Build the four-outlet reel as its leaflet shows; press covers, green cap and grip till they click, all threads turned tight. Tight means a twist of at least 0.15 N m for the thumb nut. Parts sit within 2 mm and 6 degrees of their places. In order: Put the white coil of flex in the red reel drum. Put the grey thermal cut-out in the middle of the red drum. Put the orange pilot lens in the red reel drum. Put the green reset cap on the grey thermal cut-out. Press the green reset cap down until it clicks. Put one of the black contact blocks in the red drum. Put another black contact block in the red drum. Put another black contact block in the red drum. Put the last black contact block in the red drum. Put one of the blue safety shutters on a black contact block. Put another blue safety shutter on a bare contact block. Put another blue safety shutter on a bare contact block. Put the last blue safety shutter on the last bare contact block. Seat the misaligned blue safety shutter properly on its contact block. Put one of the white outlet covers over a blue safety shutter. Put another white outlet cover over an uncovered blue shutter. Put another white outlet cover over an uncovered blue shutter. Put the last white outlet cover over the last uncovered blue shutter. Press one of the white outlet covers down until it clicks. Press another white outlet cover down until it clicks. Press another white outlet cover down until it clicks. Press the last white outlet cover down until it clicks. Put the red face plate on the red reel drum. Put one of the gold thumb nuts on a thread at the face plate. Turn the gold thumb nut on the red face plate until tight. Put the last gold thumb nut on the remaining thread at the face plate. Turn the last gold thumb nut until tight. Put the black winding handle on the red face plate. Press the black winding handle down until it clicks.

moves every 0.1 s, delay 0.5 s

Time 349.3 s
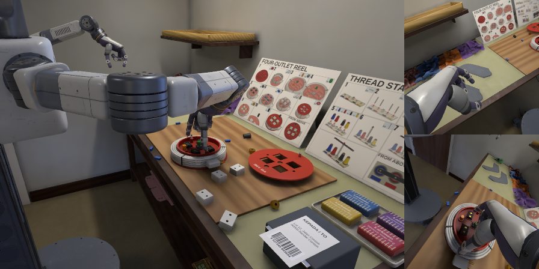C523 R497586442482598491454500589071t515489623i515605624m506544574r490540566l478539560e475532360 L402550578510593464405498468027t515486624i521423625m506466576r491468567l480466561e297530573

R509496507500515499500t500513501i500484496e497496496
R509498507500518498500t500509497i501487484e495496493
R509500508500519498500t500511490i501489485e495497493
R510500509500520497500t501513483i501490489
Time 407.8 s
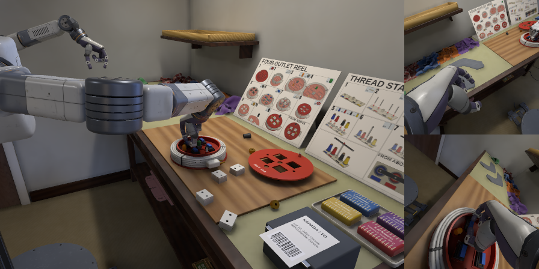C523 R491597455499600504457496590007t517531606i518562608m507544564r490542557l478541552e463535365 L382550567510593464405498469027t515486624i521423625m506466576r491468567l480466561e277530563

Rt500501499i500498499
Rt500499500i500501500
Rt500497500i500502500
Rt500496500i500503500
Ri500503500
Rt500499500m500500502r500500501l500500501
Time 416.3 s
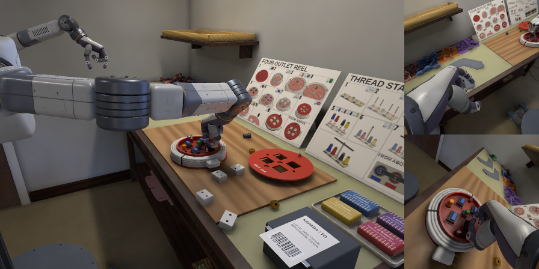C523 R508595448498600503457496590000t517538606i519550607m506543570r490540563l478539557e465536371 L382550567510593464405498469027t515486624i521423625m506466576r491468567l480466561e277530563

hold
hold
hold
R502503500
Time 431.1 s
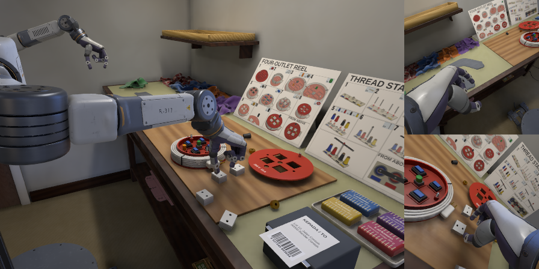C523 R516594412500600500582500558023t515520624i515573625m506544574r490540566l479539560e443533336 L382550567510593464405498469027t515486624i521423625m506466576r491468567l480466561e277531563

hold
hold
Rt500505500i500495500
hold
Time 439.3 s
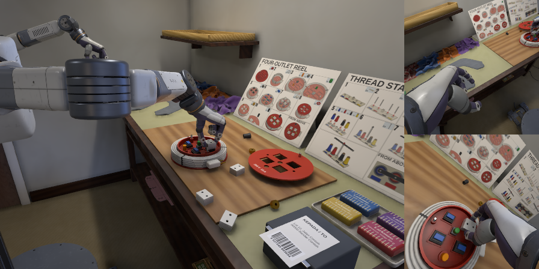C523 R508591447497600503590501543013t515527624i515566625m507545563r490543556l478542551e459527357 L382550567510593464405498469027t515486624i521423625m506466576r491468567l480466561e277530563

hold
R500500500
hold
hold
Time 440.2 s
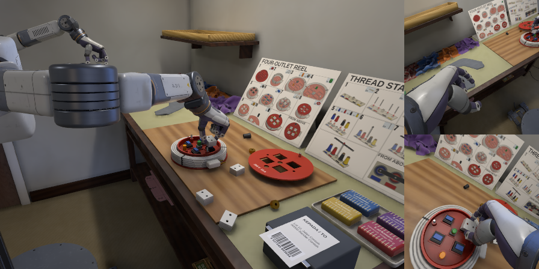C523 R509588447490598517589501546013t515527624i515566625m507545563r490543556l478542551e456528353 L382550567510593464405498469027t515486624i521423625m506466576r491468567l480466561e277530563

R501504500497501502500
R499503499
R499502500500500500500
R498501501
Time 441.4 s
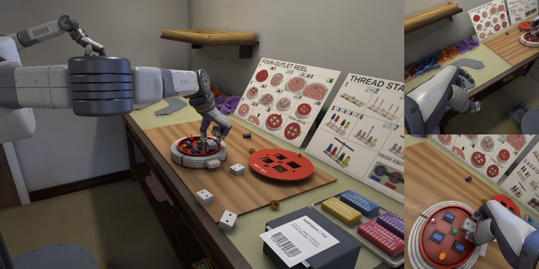C523 R509592447484599503589513544013t515528624i515566625m507545563r490543556l478542551e460526360 L382550567510593464405498469027t515486624i521423625m506466576r491468567l480466561e277530563

hold
hold
hold
Rt501514496i502486496
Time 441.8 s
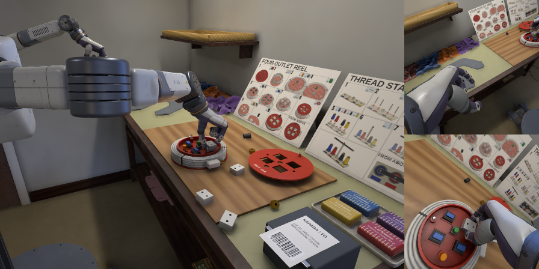C523 R509593447497600501590503544013t515528624i515566625m507545563r490543556l478542551e460526359 L382550567510593464405498469027t515486624i521423625m506466576r491468567l480466561e277530563

Rt500505499i500495499
Rt500499500i500501500
Rt500497500i500503500
Rt500497500
Ri500502500
R500499500t500498500i500501500m500499502r500499501l500499501
R500492500i500501500m500499505r500499502
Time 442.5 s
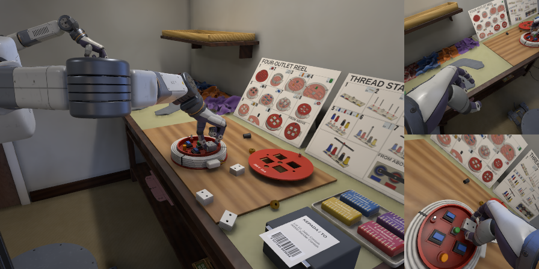C523 R509593447499600500590501544015t515526624i515567625m507545563r490543556l478542551e460527359 L382550567510593464405498469027t515486624i521423625m506466576r491468567l480466561e277530563

R500484498i500501500m500498507r500498506l500499504
R500479487500499500500i500501500m500499507r500499505l501497505
R500480473500498500500i500501500m500500506r500499503l501498506e486495476
R500488458500497500500r500498503
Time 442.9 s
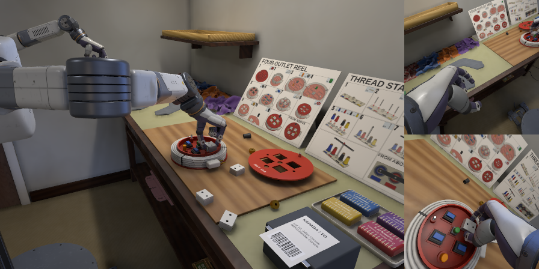C523 R509593447499600500590501544019t515524624i515569625m507545563r490543556l478542551e460527359 L382550567510593464405498469027t515486624i521423625m506466576r491468567l480466561e277530563

R500495448500496500500r500498503l500501503
R500500444500495500500m499500502r500499503l500500502
R501500443500495500500
R501500444500495500500r500501501
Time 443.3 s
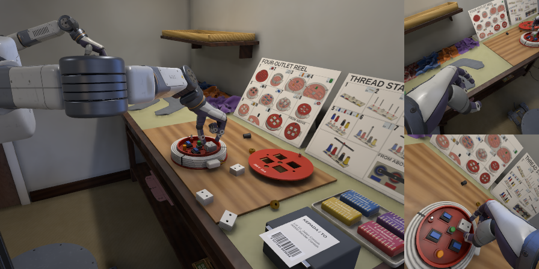C523 R509586443499600500589501545019t515523624i515571625m507543571r490541561l479539556e457525354 L382550568510593464405498469027t515486624i521423625m506466576r491468567l480466561e277530563

R501500444500495500500r500501501
R500502445500495500500r500501501
R500505447499496500500
R501510452499496500500
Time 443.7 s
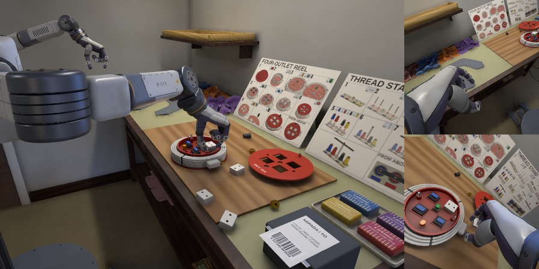C523 R509585422499600500587500550019t515523624i515571625m506543574r490539564l478539559e445530338 L382550567510593464405498469027t515486624i521423625m506466576r491468567l480466561e277530563

R501513459
R500513469500497500500
R500511477
R500506488
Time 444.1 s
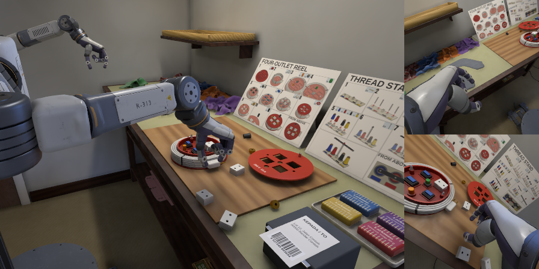C523 R509586401500600500583500555019t515523624i515571625m506543574r490540565l478539559e432535327 L382550567510593464405498469027t515486624i521423625m506466576r491468567l480466561e277530563

hold
hold
R500500500
hold
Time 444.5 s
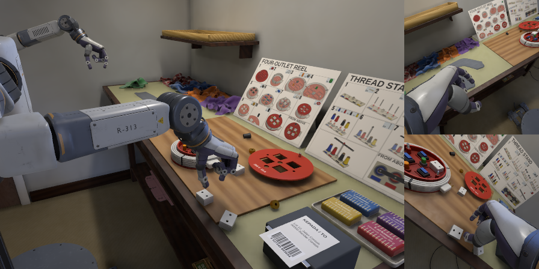C523 R509590387500600500581500559019t515523624i515571625m506543574r490540566l478539559e425538322 L382550567510593464405498469027t515486624i521423625m506466576r491468567l480466561e277530563

hold
R494506504t500498500i499502500e497505500
R488511508
R486515510i500502500
R488517508
R492518505
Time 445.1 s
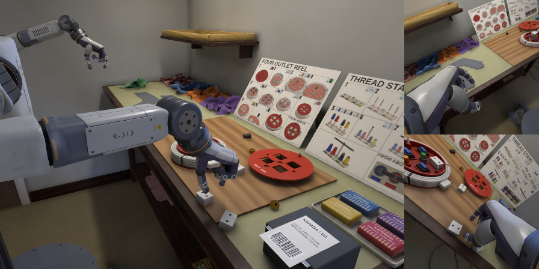C523 R509591386500600500581500558019t515523624i515571625m506543574r490540566l478539559e424538322 L382550567510593464405498469027t515486624i521423625m506466576r491468567l480466561e277530563

R497516502
R499511501
hold
hold
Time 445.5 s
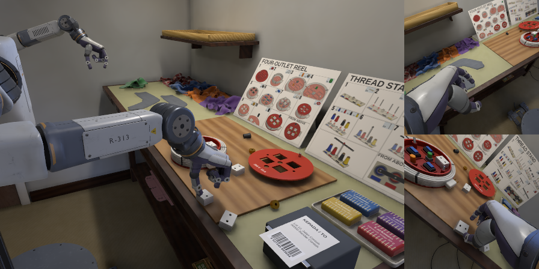C523 R504596389500600500581500559022t515521624i515573625m506543575r490540566l478539559e423540321 L382550567510593464405498469027t515486624i521423625m506466576r491468567l480466561e277530563

hold
Rt500505500i499496500
hold
Ri500496500
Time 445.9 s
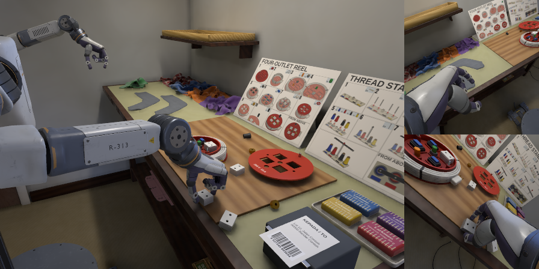C523 R503601390500600500581500558022t515521624i515573625m506543575r490540566l478539559e423540321 L382550567510593464405498469027t515486624i521423625m506466576r491468567l480466561e277530563

Rt500503500i500496500
Rt500503500i500496500
Ri500496500
Rt500499500i500499500
Rt501506498i501492498m500500499r500500499
Rt501514496i502485496m500500497r500500497l501501498
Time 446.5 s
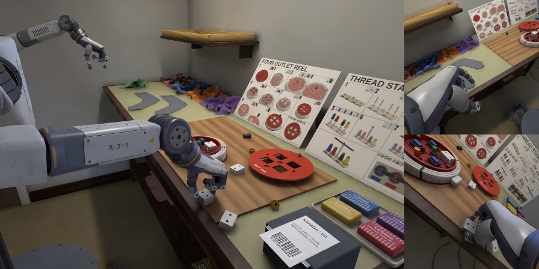C523 R503600390500600500581500558016t515526624i515570625m506543574r490540566l478539559e423540321 L382550567510593464405498469027t515486624i521423625m506466576r491468567l480466561e277530563

Rt502520494i503481494
R500496500m500500497r500500497l501501497
R500489500m500500497r500500497
R500477500m500500497l500500498
R500466501m500500497r500500497l500500498
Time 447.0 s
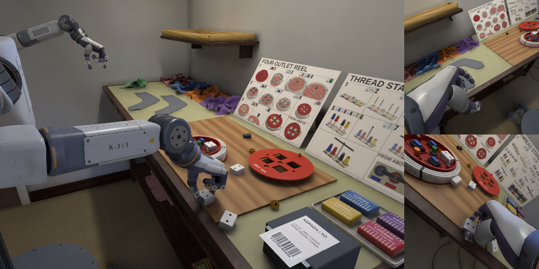C523 R503600390500600500581500558013t515527624i515567625m506543574r490540565l478539559e423540321 L382550567510593464405498469027t515486624i521423625m506466576r491468567l480466561e277530563

R499463510m500500497l500500498
R497468526500502500500m500500497r500500497l500501498
R495479543500504500500
R494490553500505500500m501500497r499501498l500501498
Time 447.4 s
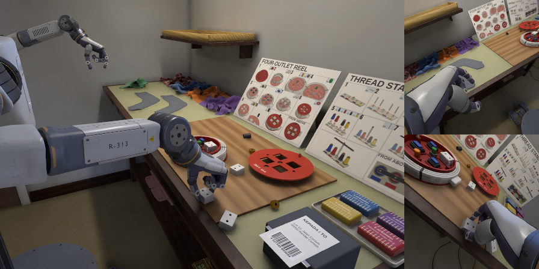C523 R503598390500600500581500558012t515528624i516566625m506543570r491540561l479540556e423540321 L382550567510593464405498469027t515486624i521423625m506466576r491468567l480466561e277530563

R493498556500504500500
R493500556500504500500
R493500556500505500500m500501499r500501499l500501499
R492500556500505500500e537481537
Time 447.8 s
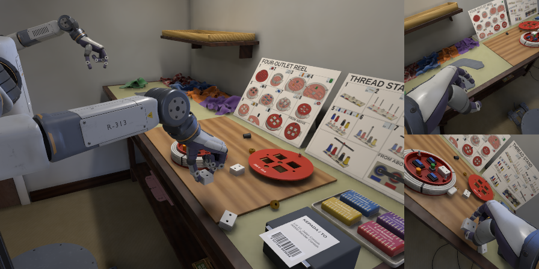C523 R503585396500600500582500557012t515528624i516566625m506543566r491540558l479540553e427538323 L382550567510593464405498469027t515486624i521423625m506466576r491468567l480466561e277530563

R493501555500505500500e535482538
R494502550500504499500m500501499r500502499e531483539
R495507539500503500500
R497513522
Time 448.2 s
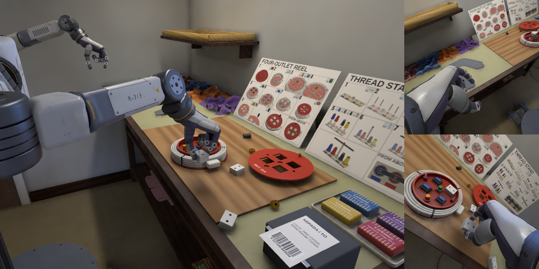C523 R500583417500600500585500552012t515528624i516566625m507543564r490541557l478541552e441532333 L382550567510593464405498469027t515486624i521423625m506466576r491468567l480466561e277530563

R499514509501501500500
hold
R500502500
R499500500500500500500
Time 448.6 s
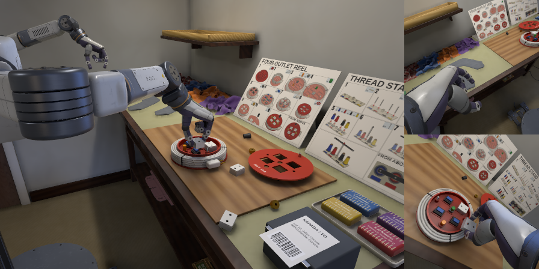C523 R498584438500600500588500547013t515528624i516566625m507545563r490543556l478542551e453526348 L382550568510593464405498469027t515486624i521423625m506466576r491468567l480466561e277530563

hold
hold
hold
R498503499499501495500t503518495
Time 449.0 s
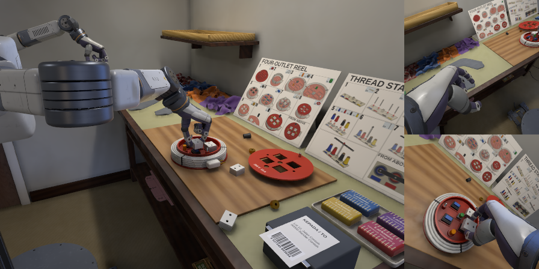C523 R497588442500600500589500546013t515528624i516566625m507545562r490543556l478542551e455526350 L382550567510593464405498469027t515486624i521423625m506466576r491468567l480466561e277530563

R495505500498502490500
R493507500497502487500
R494506501497502487500
R496506500
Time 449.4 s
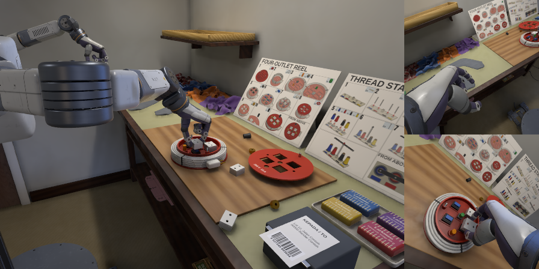C523 R497588442500600500589500546013t515528624i516566625m507545562r490543556l478542551e455526350 L382550567510593464405498469027t515486624i521423625m506466576r491468567l480466561e277530563

R498505500
R500503500500500499500
R501501500
R502501500500500500500
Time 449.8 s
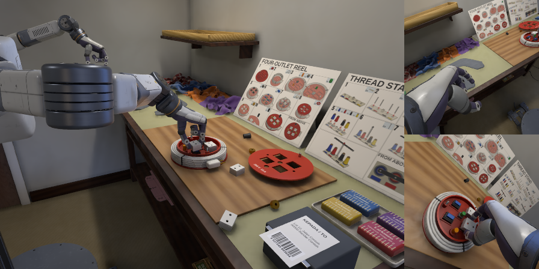C523 R496590442515599497589488544013t516528624i516566625m507545562r490543556l478542551e455528351 L382550567510593464405498469027t515486624i521423625m506466576r491468567l480466561e277530563

R503501500
R503501500501500502500
R503502499501500504500
R503503499501500508500
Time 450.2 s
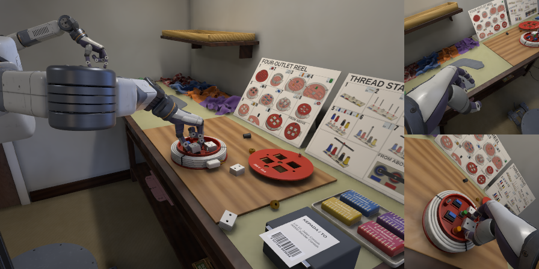C523 R495592442518598496589485543013t516528624i516566625m507545562r490543556l478542551e456528351 L382550567510593464405498469027t515486624i521423625m506466576r491468567l480466561e277530563

R503503499502500510500
R503504499502500511500
R502504498502500510500
R501504499501500507500
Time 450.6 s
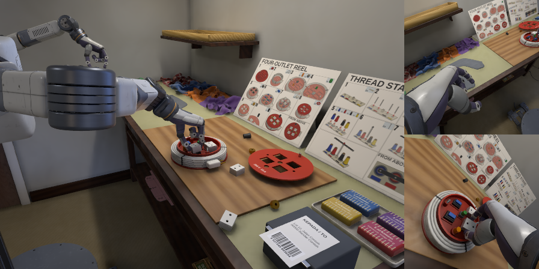C523 R496592442516599497589487543013t517528624i516566625m507545562r490543556l478542551e455528351 L382550567510593464405498469027t515486624i521423625m506466576r491468567l480466561e277530563

hold
hold
hold
R500500500t501509498i501491498
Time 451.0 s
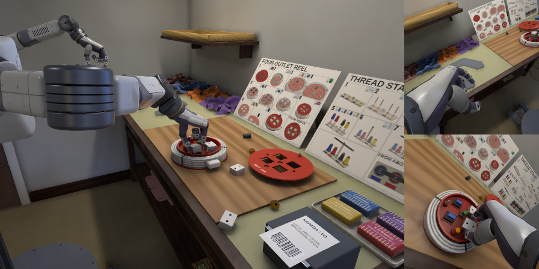C523 R497593441503600499590498543013t516528624i516567625m507545562r490543556l478542551e455528351 L382550568510593464405498469027t515486624i521423625m506466576r491468567l480466561e277530563

Rt501500500i500499500
Rt500498500i500502500
Rt500497500i500503500
hold
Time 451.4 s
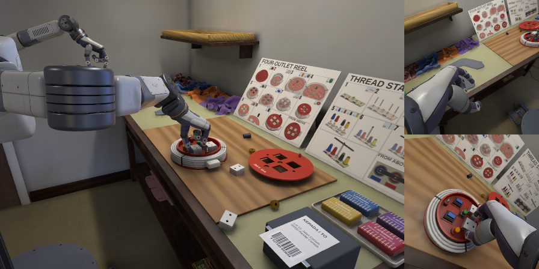C523 R497593441500600499590500543012t516528624i516567625m507545562r490543556l478542551e455528351 L382550567510593464405498469027t515486624i521423625m506466576r491468567l480466561e277530563

hold
R500495500t500498500m500499504r500499502l500499501
R500486500t499498500m500499506r500498506l501498505e499493500
R502480498500503500500i499501500r500498504l500499503e498491498
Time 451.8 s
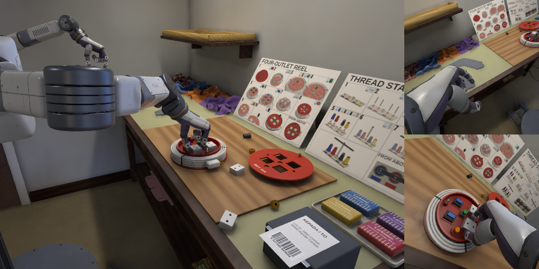C523 R497593441500600500590500543016t516526624i516569625m507545562r490543556l478542551e455528351 L382550567510593464405498469027t515486624i521423625m506466576r491468567l480466561e277530563

R507481494500507500500m499500506r500497504l501498505
R510486491500512500500m499500506r500498504l500499504
R513491489500517500500t500499500
R513496489500520500500
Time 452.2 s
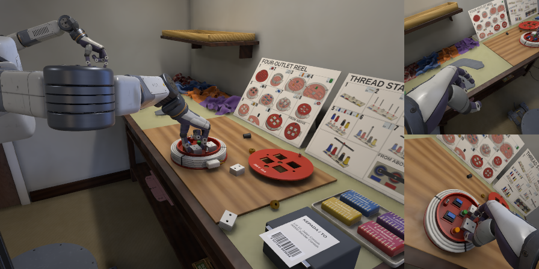C523 R497591441500600500590500543018t516524624i516570625m507544566r490542558l478541553e455527351 L382550567510593464405498469027t515486624i521423625m506466576r491468567l480466561e277530563

R514499488500521500500m500500502r500500502l501500501
R515500488500521500500
R515501487500521500500r500501501
R515501487500521500500r500501501e505495510
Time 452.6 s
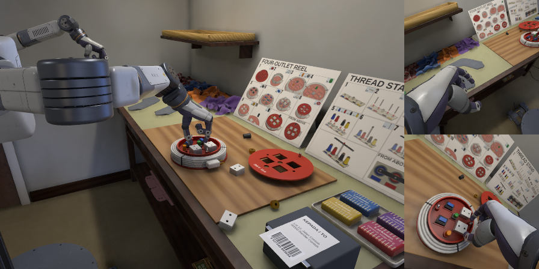C523 R500585438500600500596500529020t515523624i515571625m506544573r490539563l478539558e455525351 L382550567510593464405498469027t515486624i521423625m506466576r491468567l480466561e277530563

R515500487499521500500
R515499488499520500500
R515500487500520500500
R515501487500520500500
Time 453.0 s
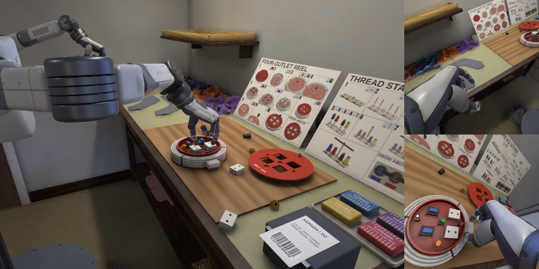C523 R505585434500600500600500502020t515522624i515572625m506543574r490539565l479539559e456525353 L382550567510593464405498469027t515486624i521423625m506466576r491468567l480466561e277530563

R515502487500521500500
R515504488500521500500
R515506487500521500500
R515507487499520499500e506499514
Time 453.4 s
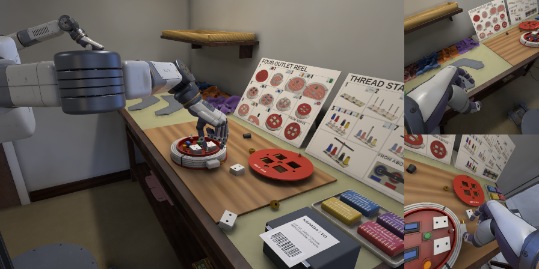C523 R511585429500600500597500474020t515522624i515572625m506543574r490540566l479539559e458524357 L382550568510593464405498469027t515486624i521423625m506466576r491468567l480466561e277530563

R516509486499521499500
R515510487500520500500
R515510487500519500500
R511508490500514500500
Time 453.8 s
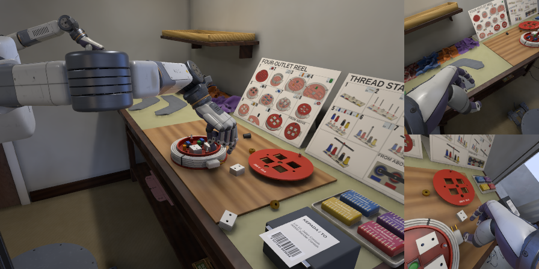C523 R517586423499600501586501448020t515522624i515572625m506543574r490540566l479539559e461524361 L382550567510593464405498469027t515486624i521423625m506466576r491468567l480466561e277530563

R506504495500508500500
hold
hold
hold
